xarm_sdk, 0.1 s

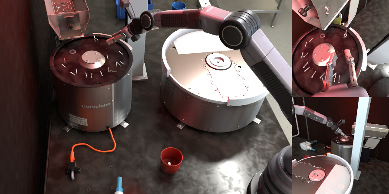R 713 6 312, 74 7 -67, 14 -99 5, 22. Camera 80 708 1017, 39 -57 -73, -79 -61 6
arm.set_servo_cartesian([712.7, 5.7, 312.3, 176.1, -47.5, 10.9])
arm.set_gripper_position(206)

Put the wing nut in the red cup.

arm.set_servo_cartesian([746.2, -5.5, 312.3, 178.9, -52.9, 6.7])
